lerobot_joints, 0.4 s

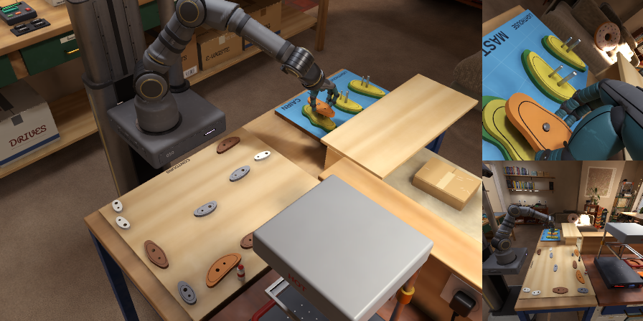R joints -58 29 -31 90 56 50 -77, 432 351 82, 0 0 -100, 20 98 0, 38, tips 13 13 105, 18 64 105, 3 64 105. Torso joints 481. Base. Camera 1124 -552 916, -56 47 -69, 66 75 -2
{"j1.pos": -57.8, "j2.pos": 28.6, "j3.pos": -31.1, "j4.pos": 90.1, "j5.pos": 55.9, "j6.pos": 50.2, "j7.pos": -77.3, "grip.pos": 48, "thumb_x.pos": 13.0, "thumb_y.pos": 13.0, "thumb_z.pos": 104.6, "index_x.pos": 17.8, "index_y.pos": 63.8, "index_z.pos": 105.5, "middle_x.pos": 3.3, "middle_y.pos": 64.3, "middle_z.pos": 104.9, "t1.pos": 481.5, "forward.pos": 0.0, "left.pos": 0.0, "turn_left.pos": 0.0}

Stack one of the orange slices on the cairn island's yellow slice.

{"j1.pos": -56.9, "j2.pos": 29.8, "j3.pos": -29.8, "j4.pos": 91.4, "j5.pos": 57.8, "j6.pos": 48.4, "j7.pos": -79.8, "grip.pos": 29, "thumb_x.pos": 14.1, "thumb_y.pos": 31.2, "thumb_z.pos": 101.5, "index_x.pos": 16.8, "index_y.pos": 52.2, "index_z.pos": 103.4, "middle_x.pos": 3.6, "middle_y.pos": 57.5, "middle_z.pos": 103.6, "t1.pos": 481.4, "forward.pos": 0.0, "left.pos": -0.1, "turn_left.pos": 0.0}
